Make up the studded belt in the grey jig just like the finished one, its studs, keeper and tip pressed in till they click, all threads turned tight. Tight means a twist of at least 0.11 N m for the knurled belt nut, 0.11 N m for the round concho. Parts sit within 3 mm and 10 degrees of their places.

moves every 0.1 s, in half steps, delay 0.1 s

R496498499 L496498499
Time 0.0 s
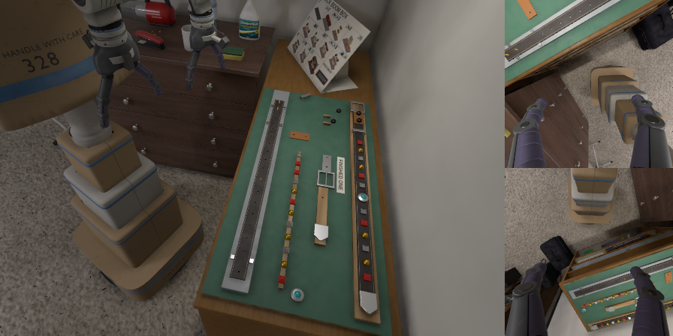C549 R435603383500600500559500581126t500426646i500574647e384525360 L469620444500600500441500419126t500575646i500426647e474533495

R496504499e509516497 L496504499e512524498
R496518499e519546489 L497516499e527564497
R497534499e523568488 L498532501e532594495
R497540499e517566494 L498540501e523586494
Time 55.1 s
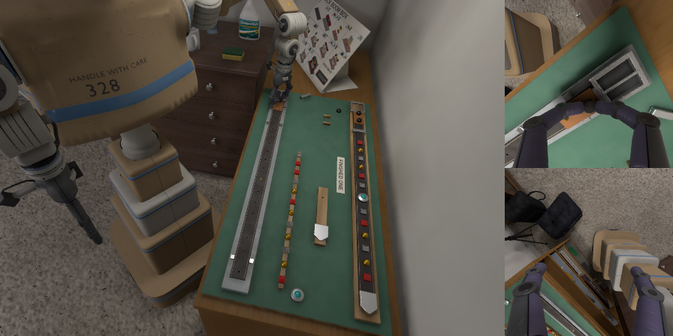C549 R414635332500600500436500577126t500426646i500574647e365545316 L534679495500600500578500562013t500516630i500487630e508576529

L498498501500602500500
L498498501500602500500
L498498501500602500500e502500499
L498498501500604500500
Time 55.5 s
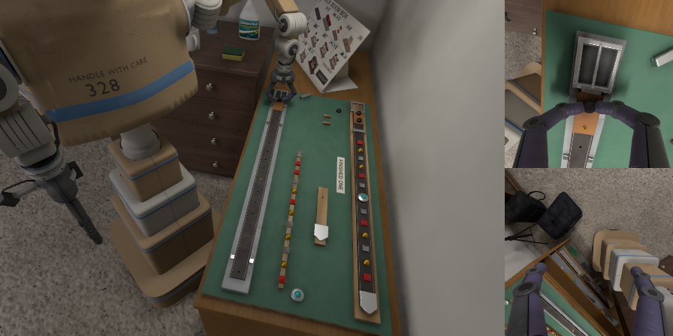C549 R414635332500600500436500577126t500426646i500574647e366545316 L534679496500600500600500491013t500516630i500487630e509574528

L498498501500602500500
L498498501500604500500
L498498501500602500500e502498499
L498496501500602500500
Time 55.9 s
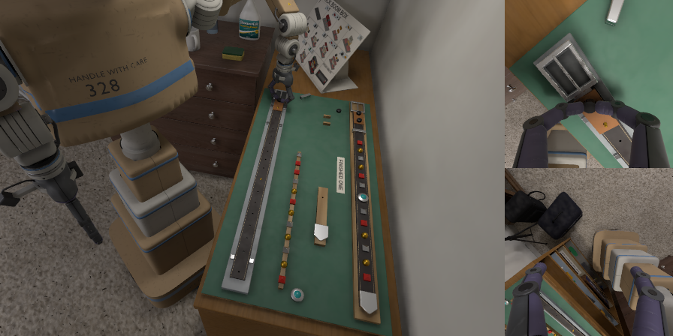C549 R414635332500600500436500576126t500426646i500574647e366545316 L534680496500600501564500424013t500516630i500487630e509573528

L498496501498602501500
L498498501498602501500
L497498499499600498500e500500500
L499498498499602498500
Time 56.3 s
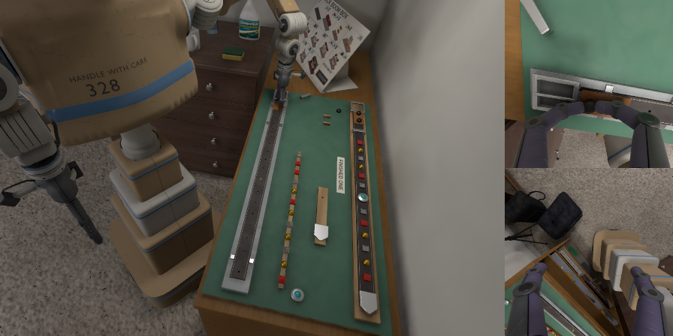C549 R414635332500600500436500577126t500426646i500574647e366545316 L534680496500600500493500400013t500516630i500487630e510572528

L497498499500594500500
L497498499500560500500
L497498499500520500500
L497496499500504500500
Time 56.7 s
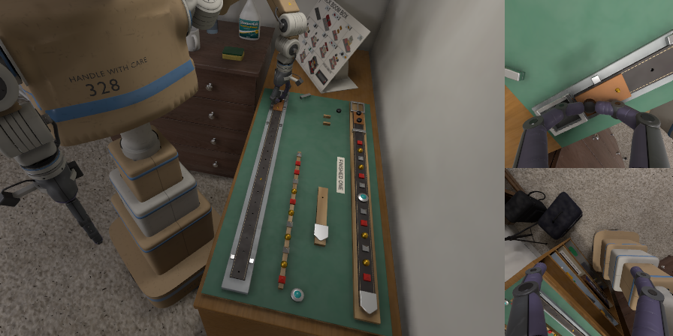C549 R414635332500600500436500576126t500426646i500574647e366545316 L534680496500600500437500422013t500516630i500487630e510572527

hold
L497498499500498500500t500495497i500509495
L497496499500494500500t500498499i500503498
L497494499500482500500t500501500i500499500
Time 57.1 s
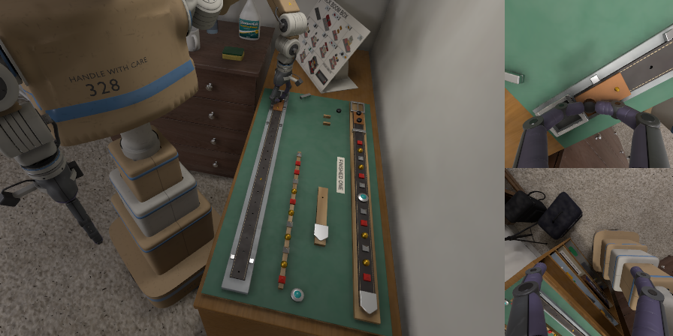C549 R414635332500600500436500576126t500426646i500574647e365545316 L534679496500600500434500425013t500516630i500487630e510572527

L498494501500448500500t500503500i500497500
L497496502500412500500t500505500i500496500e494508506
L497498502500394500500
L497498499502392499500t500502500i500497500
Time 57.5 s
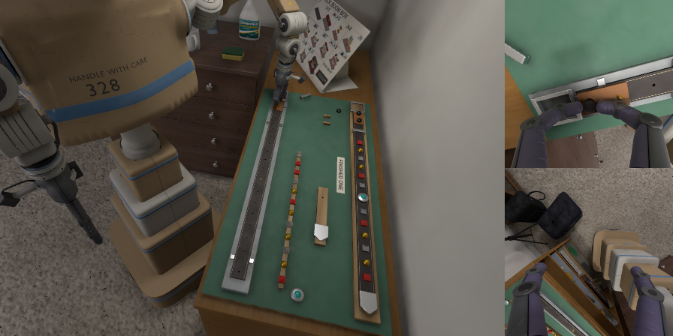C549 R414635332500600500436500577126t500426646i500574647e365545316 L534679496500600500467500405019t500519630i500483631e509572528

L496496500502392499500i500498500
L497496499499394498500
L497498499500392500500i500499500e498508504
L496498500500390500500
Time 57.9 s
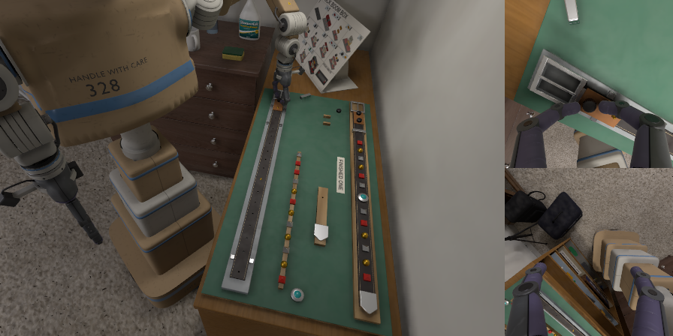C549 R414635332500600500436500577126t500426646i500574647e365545316 L534679496500600500546500411024t500521630i500481631e509573528

L497496499500392500500
L497496499500392500500
L497496499500390500500e500510500
L497498499500390500500
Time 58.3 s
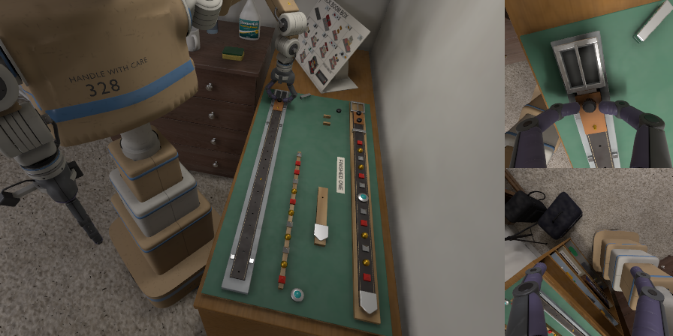C549 R414635332500600500436500576126t500426646i500574647e365545316 L534679496500600500596500473025t500521630i500480631e509574529

L497496499500394500500
L497496499500392500500
L499498498500390500500e499508503
L499498498500392500500
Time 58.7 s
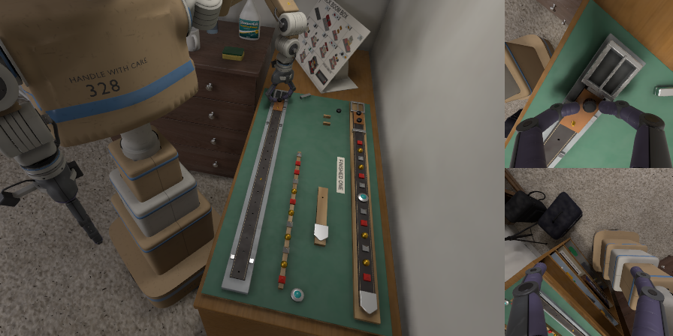C549 R414635332500600500436500576126t500426646i500574647e365545316 L534679495500600500585500553025t500521630i500480631e508575529

L500496500500390500500
L498496501502394499500e500510500
L498496501502392499500
L498498501499390498500
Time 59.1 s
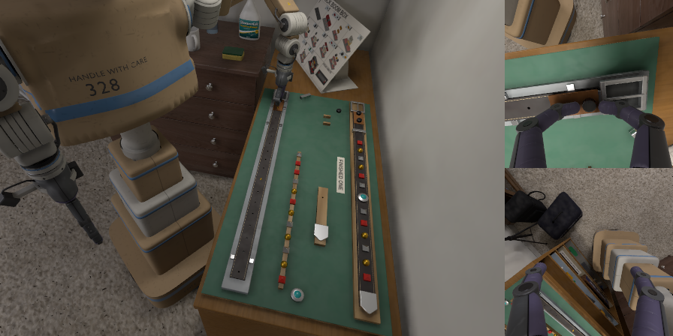C549 R414635332500600500436500576126t500426646i500574647e366545316 L534679495500600500520500598025t500521630i500480631e508577529

L498498501499392498500
L498496501500392500500e498508504
L497496499500390500500
L500498500500394500500
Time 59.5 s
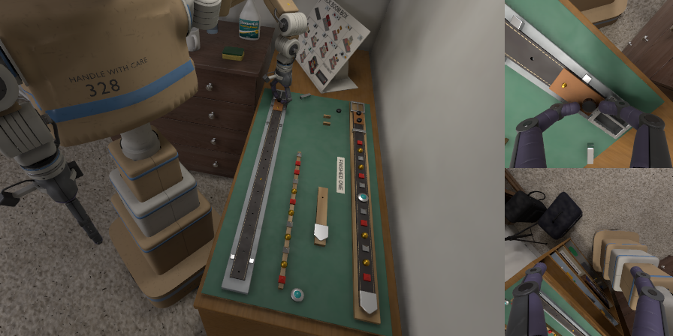C549 R414635332500600500436500577126t500426646i500574647e366545316 L534679496500600500441500581025t500521630i500480631e507578530

L498498501500394500500
L498496501499394498500e495510503
L497498502499390498500
L497498502500398500500
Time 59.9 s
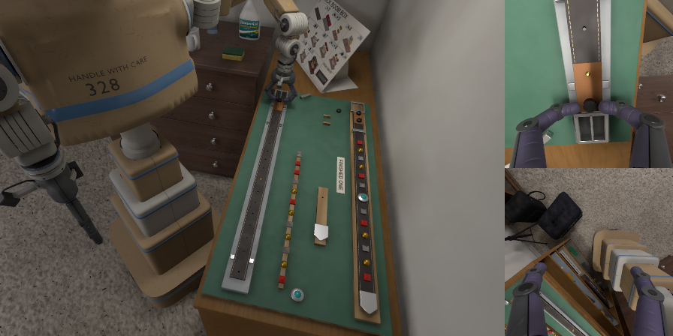C549 R414635332500600500436500576126t500426646i500574647e366545316 L534679496500600500401500513025t500521630i500480631e507579530

L497498499500436500500
L499498498500480500500
hold
hold
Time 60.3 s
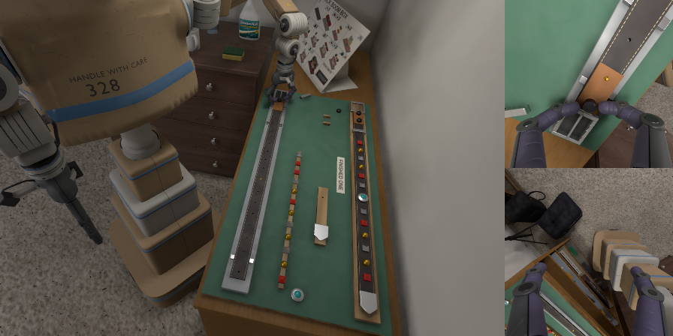C549 R414635332500600500436500577126t500426646i500574647e365545316 L534680496500600500406500465025t500521630i500480631e507579530

Lt500495500i500505500
hold
Lt500495500i500505500
Lt500502500i500505500
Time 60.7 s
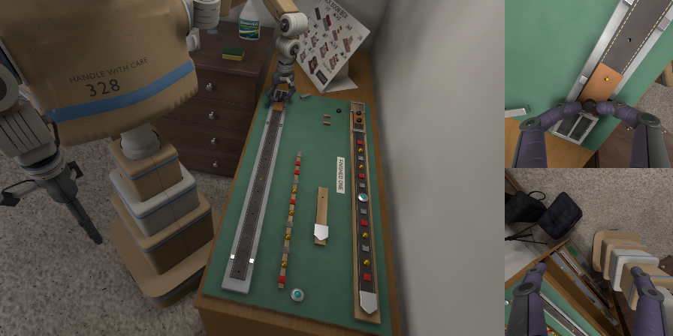C549 R414635332500600500436500576126t500426646i500574647e365545316 L534680496500600500406500465017t500518630i500484631e507579530

Li500505500
Lt500499499i500503498
Lt500495498i500507496
Lt500492496i500510493
L496496500499506498500i500511494
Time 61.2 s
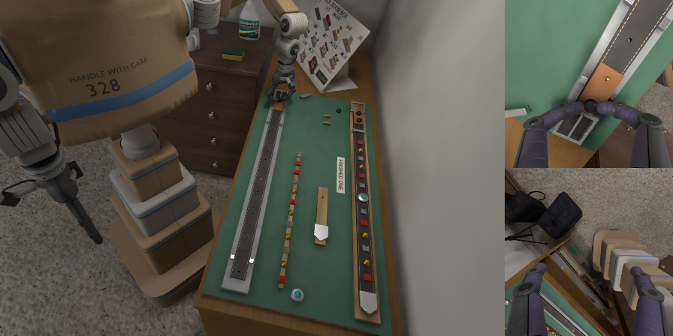C549 R414635332500600500436500577126t500426646i500574647e365545316 L534680496500600500406500465015t500518630i500487630e507579530

L497496499499542498500t500492497i500512494
L497496499500580500500
L497496499500600500500e503500498
L497498499500604500500
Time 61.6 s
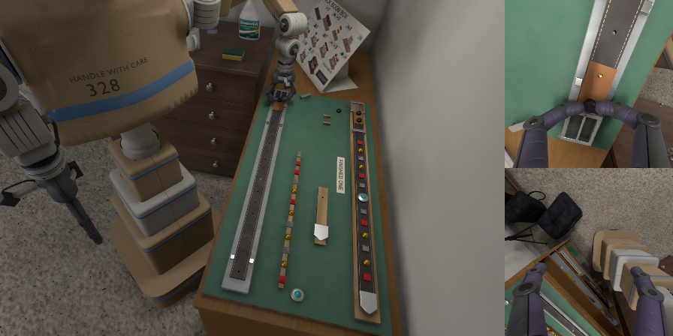C549 R414635332500600500436500577126t500426646i500574647e365545316 L534680496500600500400500495013t500516629i500487630e507579530

L497498499500602500500
L497498499500604500500
L497498499500604500500e503500498
L496496500502602499500
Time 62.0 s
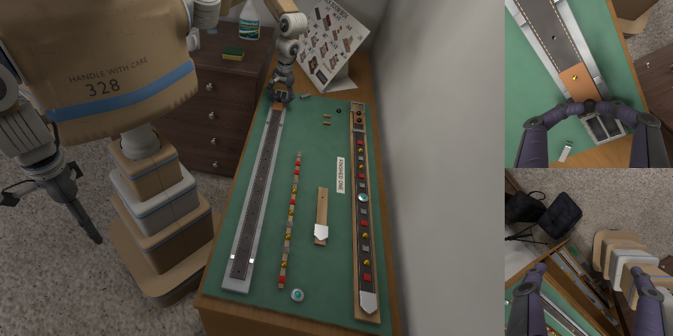C549 R414635332500600500436500577126t500426646i500574647e366545316 L534680495500600500426500567013t500516629i500487630e508578530

L496496500502602499500
L497498499500602500500
L497498499500600500500e503498498
L498498501500602500500
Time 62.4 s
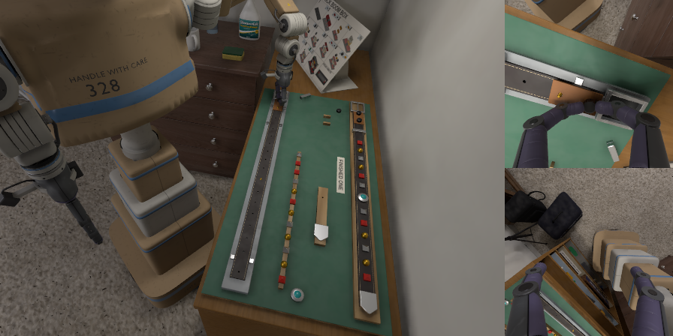C549 R414635332500600500436500576126t500426646i500574647e365545316 L534680495500600500493500600013t500516630i500487631e508577529

L497498502500604500500
L497498502500604500500
L498498501500602500500e502500499
L498498501500602500500
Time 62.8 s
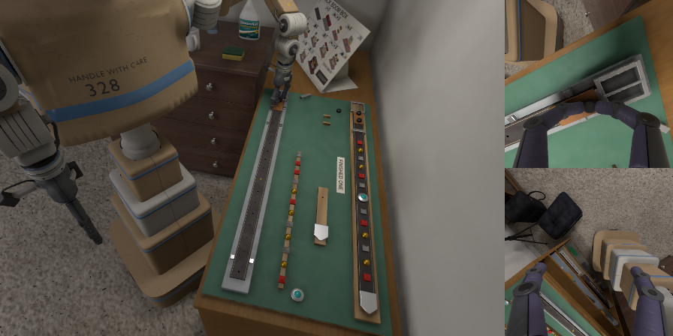C549 R414635332500600500436500577126t500426646i500574647e366545316 L534680495500600500565500576013t500516630i500487631e508575529

L498498501500602500500
L498498501500604500500
L498498501500602500500e502500499
L498498501499602498500
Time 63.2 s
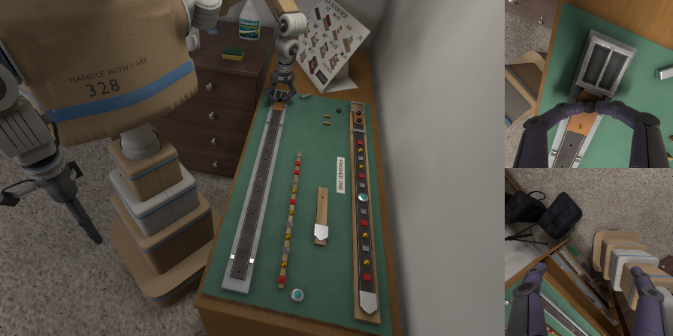C549 R414635332500600500436500577126t500426646i500574647e366545316 L534680496500600500600500510013t500516630i500487631e509575528

L498496501499600498500
L498496501500602500500
L498498501500604500500
L498498501500604500500e503498498
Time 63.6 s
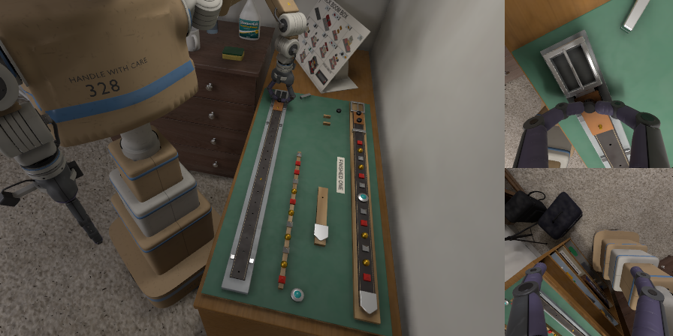C549 R414635332500600500436500576126t500426646i500574647e366545316 L534680496500600500579500438013t500516630i500487631e509574528

L498498501500602500500
L498498501500602500500
L497498499500604500500e502500499
L497498499500602500500
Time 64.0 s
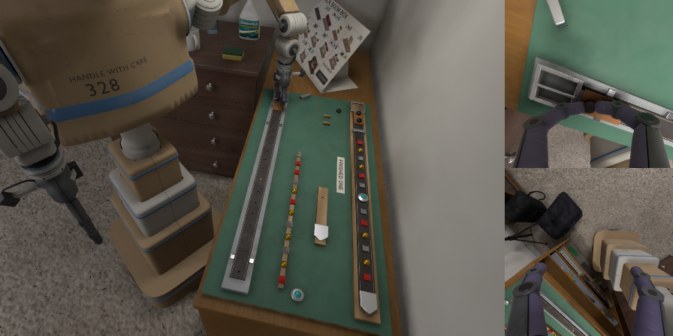C549 R414635332500600500436500577126t500426646i500574647e366545316 L534680496500600500522500402013t500516630i500487631e510573528

L497496499500604500500
L497496499500596500500
L497498499500560500500
hold
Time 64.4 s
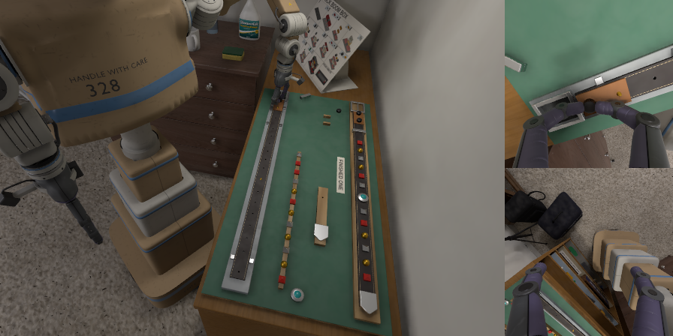C549 R414635332500600500436500577126t500426646i500574647e365545316 L534680496500600500441500419013t500516630i500487631e510572527

hold
hold
L498496501499494498500t500497498i500507497
L497494499499482498500t500499500i500501500
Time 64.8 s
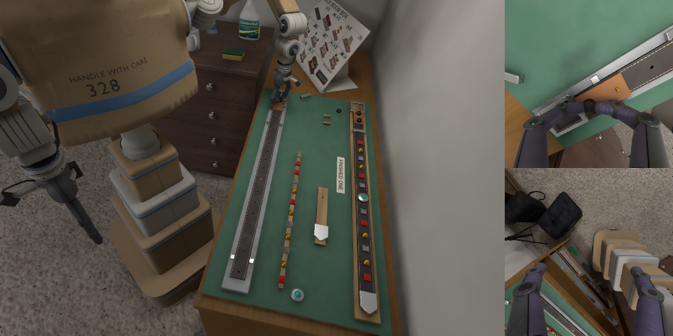C549 R414635332500600500436500577126t500426646i500574647e365545316 L534680496500600500434500425013t500516630i500487631e510572527

L497494499500448500500t500502500i500498500e498508504
L497496499500412500500t500504500i500496500
L497498502500394500500t500506500i500494499
L496498500500390500500t500504500i500494499
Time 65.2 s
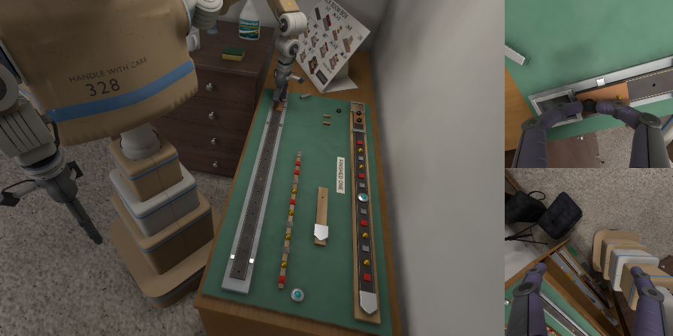C549 R414635332500600500436500577126t500426646i500574647e365545316 L534679496500600500466500406018t500518630i500484631e510572528

L496496500500390500500t500501500i500497499e496506505
L496496500500392500500t500499500i500499500
L498496501500392500500
L497498499500392500500
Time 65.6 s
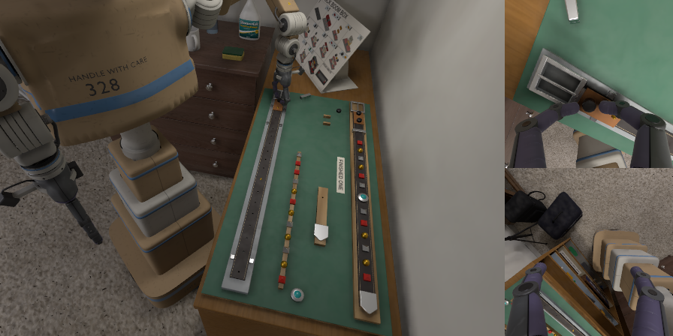C549 R414635332500600500436500577126t500426646i500574647e366545316 L534679496500600500546500411026t500522630i500479630e509573528

L497498499502390499500e498510504
L497496499502392499500
L497496499500394500500
L497498499500394500500
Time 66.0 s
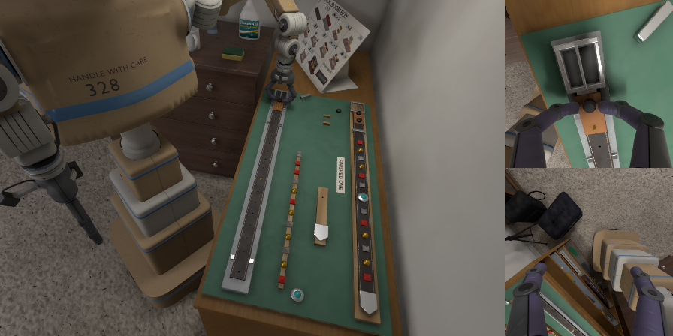C549 R414635332500600500436500576126t500426646i500574647e366545316 L534679496500600500596500474025t500521630i500479631e509575529

L497498499500390500500
L497496499499390498500e497510502
L499496498499392498500
L500496500500392500500
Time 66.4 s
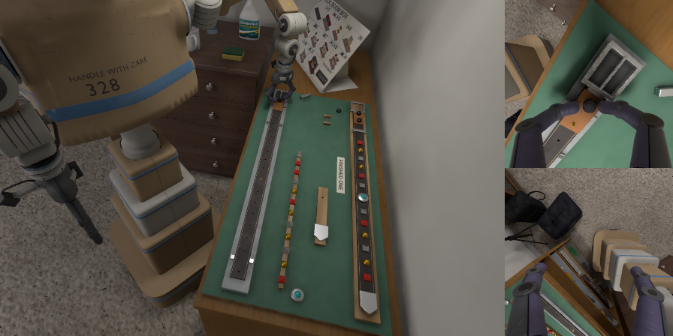C549 R414635332500600500436500576126t500426646i500574647e366545316 L534679495500600500585500553025t500521630i500479631e508575529

L498498501500392500500
L497498499500392500500e500512500
L497496499500392500500
L500496500500390500500
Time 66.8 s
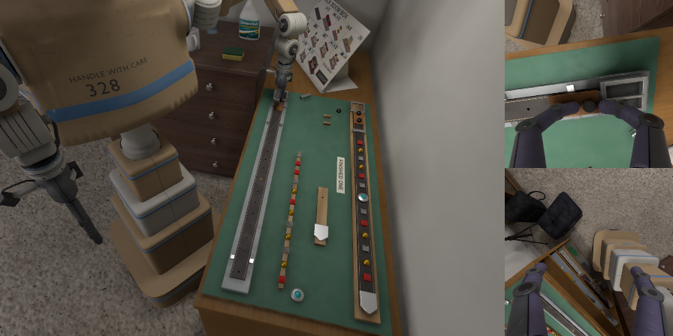C549 R414635332500600500436500577126t500426646i500574647e365545316 L534680495500600500521500598025t500521630i500479631e508577529

L500496500500390500500
L498496501499394498500
L498496501499390498500e497510502
L498498501500392500500
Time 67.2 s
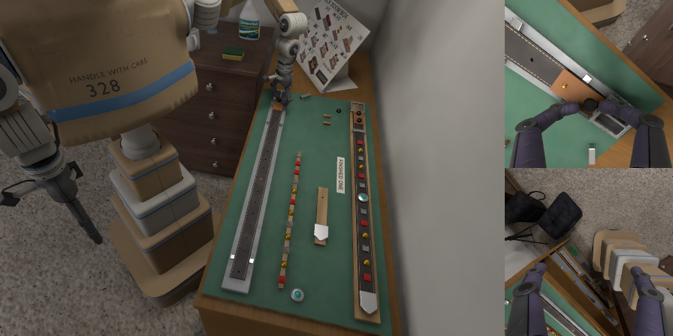C549 R414635332500600500436500577126t500426646i500574647e365545316 L534679495500600500442500582025t500521630i500479631e508577530

L498498501500392500500
L498498501500390500500
L498498501500392500500e496510505
L497498502500400500500
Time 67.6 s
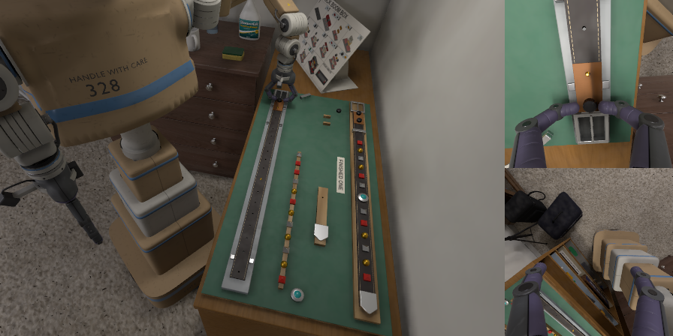C549 R414635332500600500436500577126t500426646i500574647e365545316 L534679495500600500403500523025t500521630i500479631e507578530

L497498502500436500500
L497498499500478500500
hold
hold
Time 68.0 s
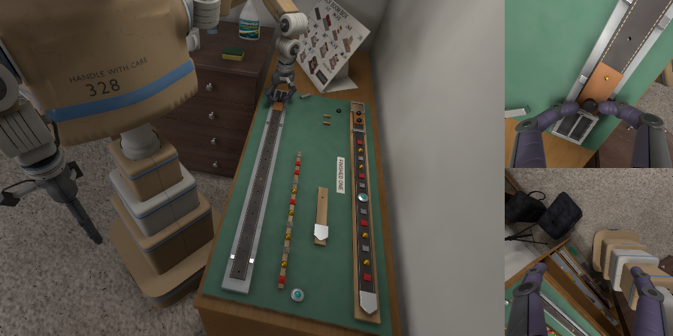C549 R414635332500600500436500577126t500426646i500574647e365545316 L534680496500600500406500465025t500521630i500479631e507580530

Lt500495500i500505500
hold
Li500505500
Lt500502500i500505500
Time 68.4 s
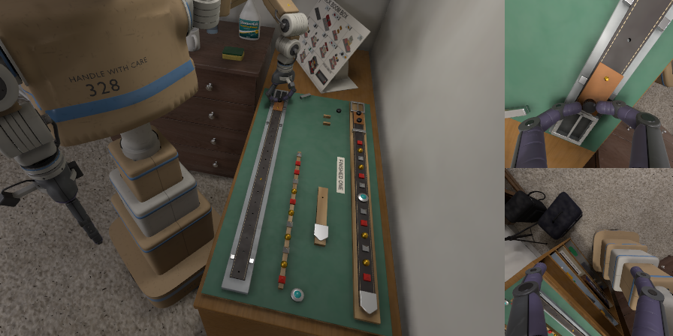C549 R414635332500600500436500577126t500426646i500574647e365545316 L534680496500600500406500465018t500517630i500483631e507580530

Li500505500
Lt500501500i500501500
Lt500496498i500504497
Lt500493497i500509495
L496498500499508498500t500492496i500511493
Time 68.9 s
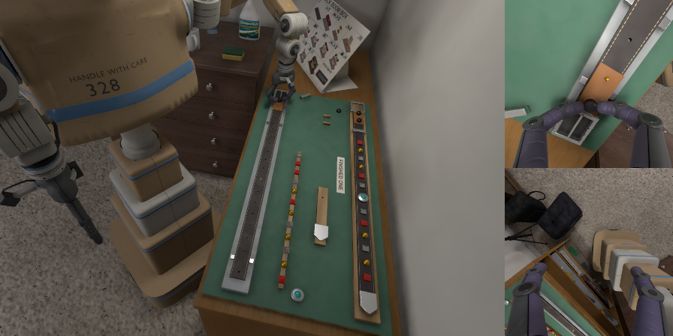C549 R414635332500600500436500576126t500426646i500574647e366545316 L534680496500600500406500465016t500519630i500486631e507580530

L497496499499544498500t500494497
L497496499500580500500t500493497i500512494
L497496499502598499500
L497496499502602499500e503502498
